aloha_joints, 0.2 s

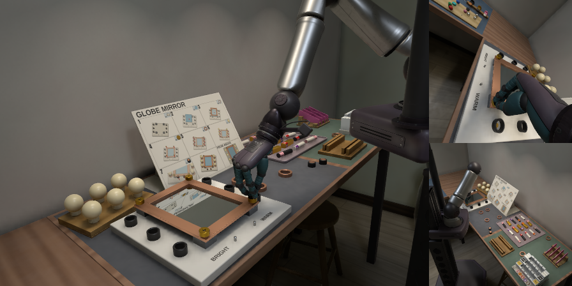R joints -55 51 35 111 30 -11 -66, 56 497 75, -1 2 -100, -28 96 2, 0, tips 10 37 125, 23 45 124, 6 48 124, -10 41 61, -21 40 55. Torso joints 732. Base. Camera -599 739 436, 93 -22 -31, -24 -97 -6
[-0.959, 0.895, 0.613, 1.935, 0.523, -0.196, -1.160, 0.00, 0.010, 0.037, 0.125, 0.023, 0.045, 0.124, 0.006, 0.048, 0.124, -0.010, 0.041, 0.061, -0.021, 0.040, 0.055, 0.732, 0.000, 0.000, 0.000]

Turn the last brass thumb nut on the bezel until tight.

[-1.032, 0.914, 0.582, 1.967, 0.678, -0.378, -1.088, 0.00, 0.017, 0.056, 0.119, 0.022, 0.042, 0.122, 0.005, 0.046, 0.123, -0.010, 0.042, 0.060, -0.021, 0.040, 0.054, 0.731, 0.000, 0.000, 0.000]
